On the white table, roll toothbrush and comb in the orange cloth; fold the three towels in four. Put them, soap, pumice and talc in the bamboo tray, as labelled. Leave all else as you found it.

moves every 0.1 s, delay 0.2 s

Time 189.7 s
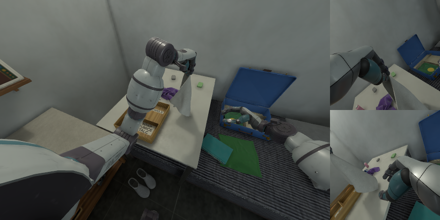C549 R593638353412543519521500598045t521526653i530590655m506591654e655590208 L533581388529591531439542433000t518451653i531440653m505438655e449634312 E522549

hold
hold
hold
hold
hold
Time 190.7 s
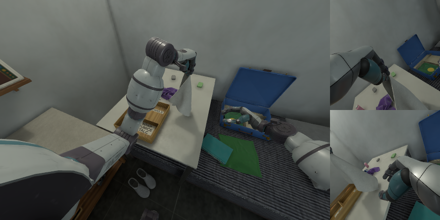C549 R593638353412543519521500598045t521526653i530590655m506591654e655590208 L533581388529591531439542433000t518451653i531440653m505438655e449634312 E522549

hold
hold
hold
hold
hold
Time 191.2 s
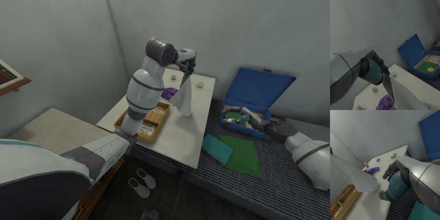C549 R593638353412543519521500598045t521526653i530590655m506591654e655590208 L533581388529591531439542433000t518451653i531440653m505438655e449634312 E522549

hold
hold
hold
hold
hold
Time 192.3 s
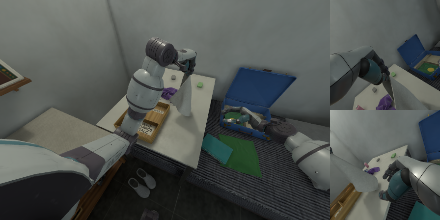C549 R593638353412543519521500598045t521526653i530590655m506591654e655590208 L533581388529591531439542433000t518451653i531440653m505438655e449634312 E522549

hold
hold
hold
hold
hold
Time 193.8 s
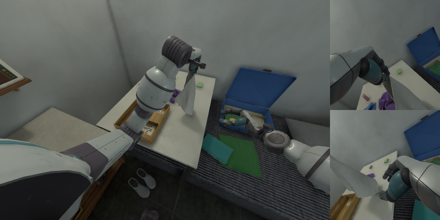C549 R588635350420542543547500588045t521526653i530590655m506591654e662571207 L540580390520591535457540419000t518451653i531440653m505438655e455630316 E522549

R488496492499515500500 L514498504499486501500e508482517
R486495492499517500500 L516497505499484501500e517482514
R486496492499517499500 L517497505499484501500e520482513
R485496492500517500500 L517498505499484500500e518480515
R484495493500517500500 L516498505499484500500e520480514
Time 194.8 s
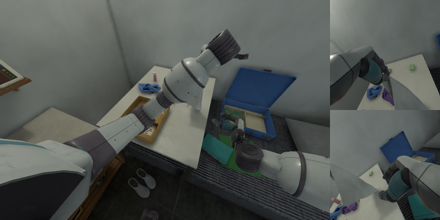C549 R577630342458543580589500546045t521526653i530591655m506591654e659570225 L556578395499593536507536407000t518451653i531440653m505437655e476612329 E522549

R484496494500517500500e480534528 L516498505499485500500e537488493
R488497496500512500500e484530517 L511499503499490501500e529495491
L505499501500496501500i498515493
hold
hold
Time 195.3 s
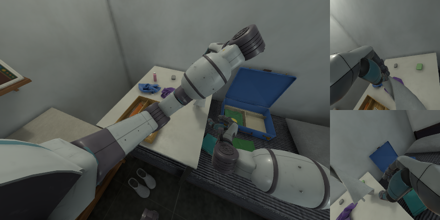C549 R571628339480543588597500522045t521526653i530591655m506591654e652581235 L562577397491594532528534410000t518451653i531441653m505437655e490607327 E522549

hold
hold
hold
hold
L500500499
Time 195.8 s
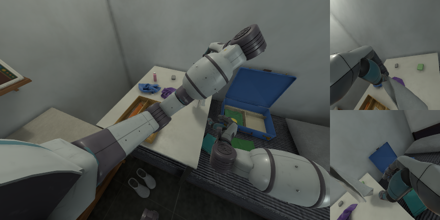C549 R571628339481542588598500522045t521526653i530591655m506591654e652582236 L562577398490594533528534410000t515451653i527440653m504437655e490607327 E522549

hold
hold
hold
hold
hold
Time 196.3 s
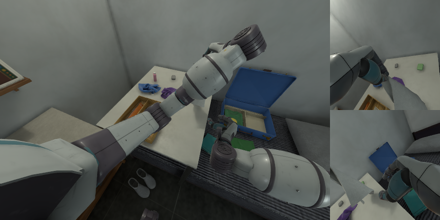C549 R571628339481542589598500522045t521526653i530591655m506591654e652582236 L562577397490594533528534410000t515451653i527440653m504437655e490607327 E522549

hold
hold
hold
hold
hold
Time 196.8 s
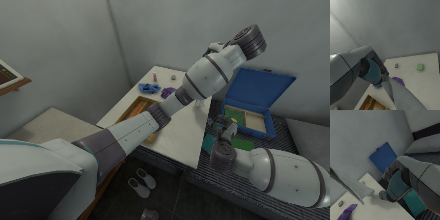C549 R571628339481542589598500522045t521526653i530591655m506591654e652582236 L562577397490594533528534410000t515451653i527440653m504437655e490607327 E522549

hold
hold
hold
hold
hold
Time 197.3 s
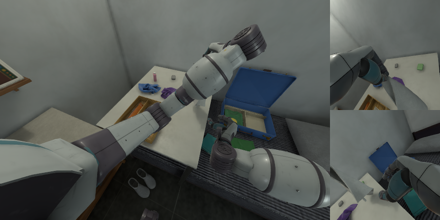C549 R571628339481542589598500522045t521526653i530591655m506591654e652582236 L562577397490594533528534410000t515451653i527440653m504437655e490607327 E522549

hold
hold
hold
hold
hold
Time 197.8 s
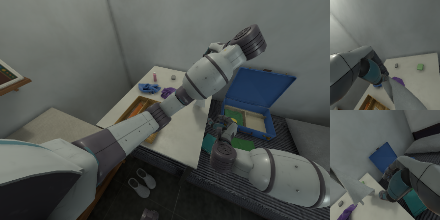C549 R571628339481542589598500522045t521526653i530591655m506591654e652582236 L562577397490594533528534410000t515451653i527440653m504437655e490607327 E522549

hold
hold
hold
hold
hold
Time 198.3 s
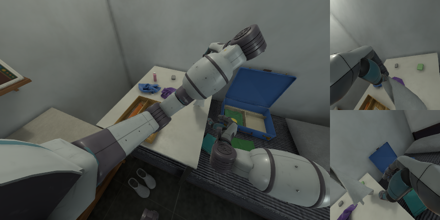C549 R571628339481542589598500522045t521526653i530591655m506591654e652582236 L562577397490594533528534410000t515451653i527440653m504437655e490607327 E522549

hold
hold
hold
hold
hold
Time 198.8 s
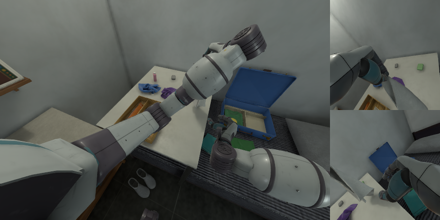C549 R571628339481542589598500522045t521526653i530591655m506591654e652582236 L562577397490594533528534410000t515451653i527440653m504437655e490607327 E522549

hold
hold
hold
hold
hold
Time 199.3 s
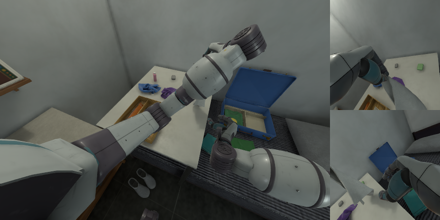C549 R571628339481542589598500522045t521526653i530591655m506591654e652582236 L562577397490594533528534410000t515451653i527440653m504437655e490607327 E522549

hold
hold
hold
hold
hold
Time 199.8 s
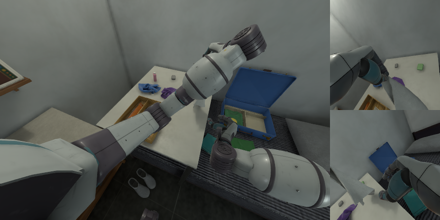C549 R571628339481542589598500522045t521526653i530591655m506591654e652582236 L562577397490594533528534410000t515451653i527440653m504437655e490607327 E522549

hold
hold
hold
hold
hold
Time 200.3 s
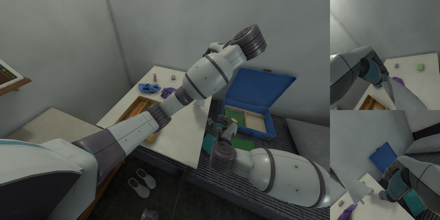C549 R571628339481542589598500522045t521526653i530591655m506591654e652582236 L562577397490594533528534410000t515451653i527440653m504437655e490607327 E522549

hold
hold
hold
hold
hold
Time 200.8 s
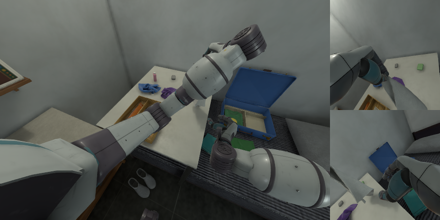C549 R571628339481542589598500522045t521526653i530591655m506591654e652582236 L562577397490594533528534410000t515451653i527440653m504437655e490607327 E522549

hold
hold
hold
hold
hold
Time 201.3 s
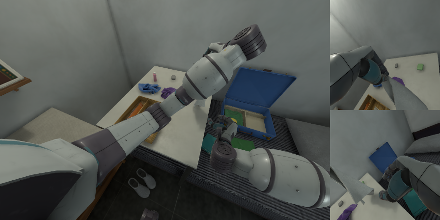C549 R571628339481542589598500522045t521526653i530591655m506591654e652582236 L562577397490594533528534410000t515451653i527440653m504437655e490607327 E522549

hold
hold
hold
hold
hold
hold
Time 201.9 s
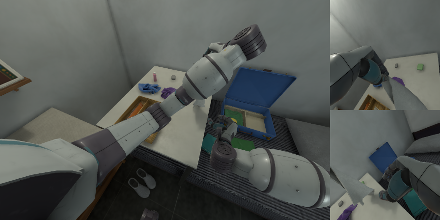C549 R571628339481542589598500522045t521526653i530591655m506591654e652582236 L562577397490594533528534410000t515451653i527440653m504437655e490607327 E522549

hold
hold
hold
hold
hold
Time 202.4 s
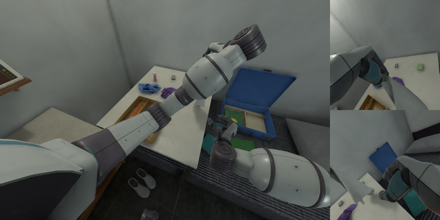C549 R571628339481542589598500522045t521526653i530591655m506591654e652582236 L562577397490594533528534410000t515451653i527440653m504437655e490607327 E522549

hold
hold
hold
hold
hold
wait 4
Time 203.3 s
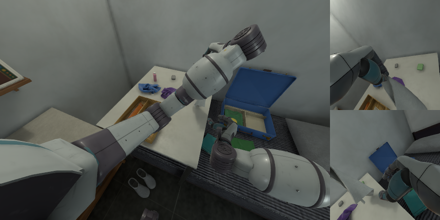C549 R571628339481542589598500522045t521526653i530591655m506591654e652582236 L562577397490594533528534410000t515451653i527440653m504437655e490607327 E522549

hold
hold
hold
hold
hold
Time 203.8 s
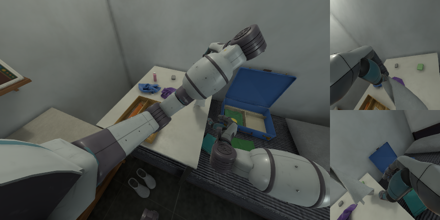C549 R571628339481542589598500522045t521526653i530591655m506591654e652582236 L562577397490594533528534410000t515451653i527440653m504437655e490607327 E522549

hold
hold
hold
hold
hold
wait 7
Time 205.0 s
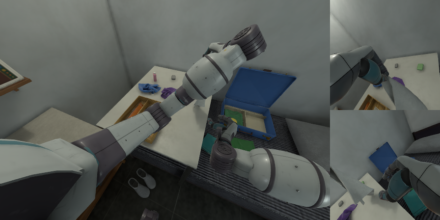C549 R571628339481542589598500522045t521526653i530591655m506591654e652582236 L562577397490594533528534410000t515451653i527440653m504437655e490607327 E522549

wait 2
R490502507504503500500t500499500i500501500m500501500
R481504513509507501500t500496500i500504500m500504500e476534523
R476505516511509501500e468547523
R476505517511509500500e465549518
R476504517512509500500e462547516
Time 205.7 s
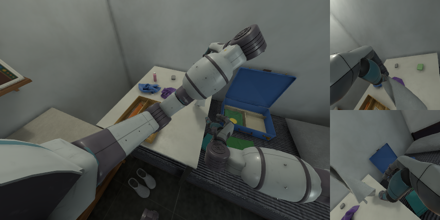C549 R567628342484537592598499517047t521525653i530592655m506592654e647589241 L562577397490594533528535410000t515451653i527440653m504437655e490607327 E522549

R477504515512509501500e461546513
R479504515511508501500e462542509
R481504516510507501500e463538506
R485503517509506500500e466533504
R488504516507505500500e469529501
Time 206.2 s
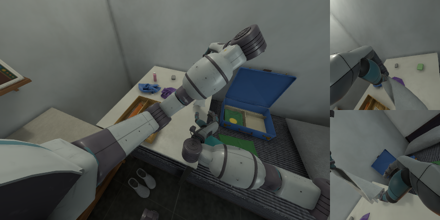C549 R555630352500517599600499500052t521522653i530594655m506595654e624616249 L562577397490594533528534410000t515451653i527440653m504437655e490607327 E522549

R491503516505504500500e473525498
R494501516503503501500e477521496
R498502515e481518494
R500502515501500500500e485516493
R502502515e487513494
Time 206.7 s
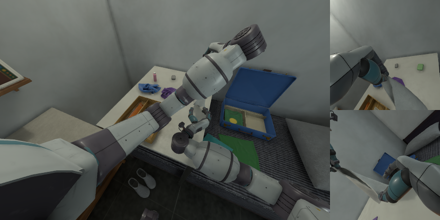C549 R551631360508508599600500492052t521522653i530594655m506595654e612627249 L562577397490594533528534410000t515451653i527440653m504437655e490607327 E522549

R502502515e490508499
R501500516
R501501516
R502501516
R502501515
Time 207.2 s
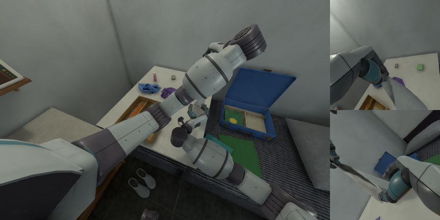C549 R551631369508507599600500492052t521522653i530594655m506595654e605632248 L562577397490594533528534410000t515451653i527440653m504437655e490607327 E522549

R500500509
R500500503
hold
hold
hold
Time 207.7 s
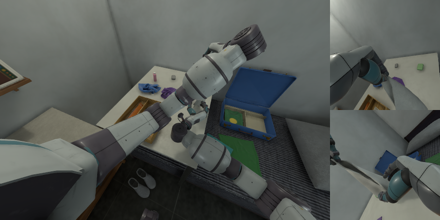C549 R552632374508507599600500492052t521522653i530594655m506595654e604632250 L562577397490594533528534410000t515451653i527440653m504437655e490607327 E522549

Rt500505500i500496500m500497500
Rt500507500i500494500m500495500
Rm500495500
Rt500505500i500494500m500495500
Rt500504500i500494500m500495500
Rt500504500i500494500m500495500
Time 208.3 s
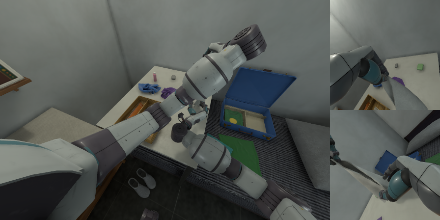C549 R552632374508507599600500492040t521529653i530588655m506589654e604632250 L562577397490594533528534410000t515451653i527440653m504437655e490607327 E522549

Rt500504500i500494500m500495500
Rt500505500i500494500m500495500
Rt500505500i500494500m500495500
Rt500505500i500494500m500495500
Rt500505500i500494500m500495500
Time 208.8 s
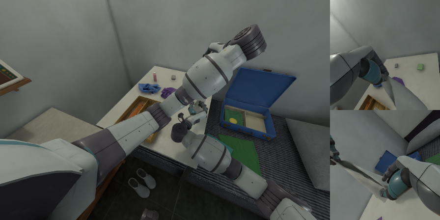C549 R552632374508507599600500492024t522535653i530578655m506581654e604632250 L562577397490594533528534410000t515451653i527440653m504437655e490607327 E522549

Rt500505500i500494500m500495500
Rt500505500i500494500m500495500
Rt500505500i500493500m500495500
Rt500505500i500493500m500495500
Rt500505500i500493499m500495500
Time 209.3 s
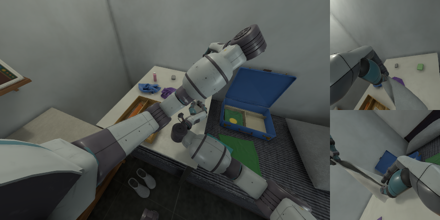C549 R552632374508507599600500492008t522542654i530569655m506573655e604632250 L562577397490594533528534410000t515451653i527440653m504437655e490607327 E522549

Rt500505500i500493499m500495500
Rt499506500m500495500
Rt500503499m500495500
Ri500497499m500495500
Rt500505499i500496499m500497500
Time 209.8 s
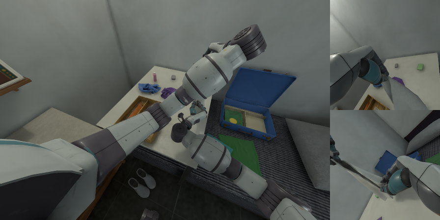C549 R552632374508507599600500492000t522545655i530565656m506566655e604632250 L562577397490594533528534410000t515451653i527440653m504437655e490607327 E522549

Rt501517495i499490496m500498498
Rt502528490i498483493m500495496
Rt503535486i498477490m501492495
hold
Rm501493496
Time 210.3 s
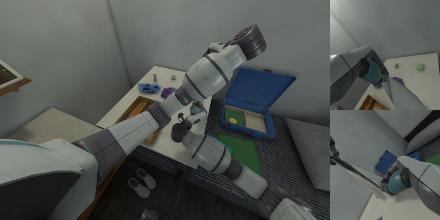C549 R552632374508507599600500492000t521547654i529565655m506563653e604632250 L562577397490594533528534410000t515451653i527440653m504437655e490607327 E522549

hold
hold
hold
hold
hold
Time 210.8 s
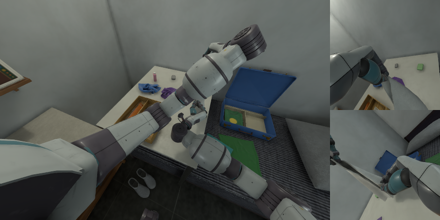C549 R552632374508507599600500492000t522548654i531565656m506563653e604632250 L562577397490594533528534410000t515451653i527440653m504437655e490607327 E522549

hold
hold
hold
hold
hold
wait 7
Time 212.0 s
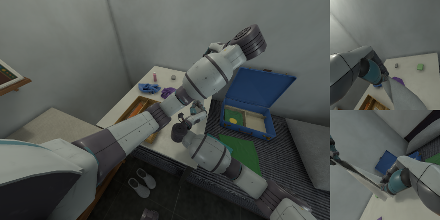C549 R552632374508507599600500492000t522548654i531565656m506563653e604632250 L562577397490594533528534410000t515451653i527440653m504437655e490607327 E522549

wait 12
Re504494505
Re509486513
Re512480518
Re512478519
Re511477520
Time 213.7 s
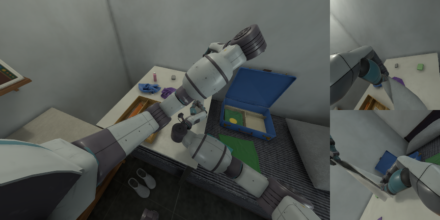C549 R552632374508507599600500492000t522548654i531565656m506563653e607627255 L562577397490594533528534410000t515451653i527440653m504437655e490607327 E522549

Re510476520
Re509477519
Re507476519
R502499500499499500500e510476515 L499500500500501500500
R507497499499492500500e522476501 L493501500500505500500
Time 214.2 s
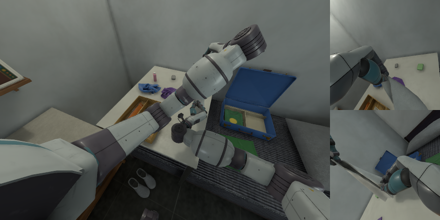C549 R552632374508507599600500492000t522548654i531565656m506563653e612617263 L562577397490594533528535410000t515451653i527440653m504437655e490607327 E522549

R512496498497486500500e535477486 L488503499500510500500
R515495496497483499500e541476478 L485503498500512500500
R515494496497482499500e541473475 L485502498500513500500
R515495497497481499500e539471474 L485502499499513499500
R514494498497481499500e537470473 L485503499499513499500
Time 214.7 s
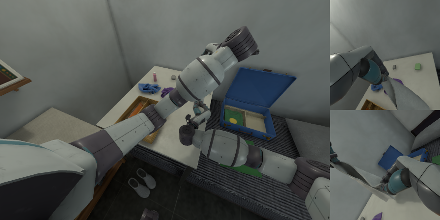C549 R555631373492509599600499509000t522548654i531565656m506563653e625605261 L558578397494594534517535408000t515451653i527440654m504436655e483611327 E522549

R514495497497481499500e535470473 L485504499500512500500
R514494497497481499500e532469473 L485503499500512500500
R514494497497481499500e529469473 L486503499500512500500e467504505
R514492497497481499500e526469474 L486503499499512500500e462498509
R513492497497482498500 L485505498499511500500e466501505
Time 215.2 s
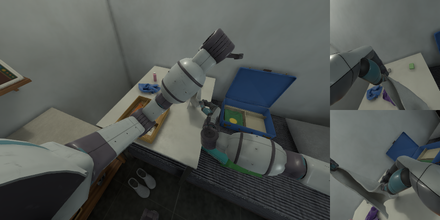C549 R561628372460514591592499540000t522548654i531565656m506563653e643590248 L551579396502594535495535406000t515451653i527439654m504436655e470617326 E522549

R513491497497482497500 L486505498499511499500e473505499
R513491497497481497500 L487505497498510499500
R513489497497481497500 L489504496499510500500
R512489497497482496500 L489506496499509501500
R511489498497482496500 L489506495498509500500
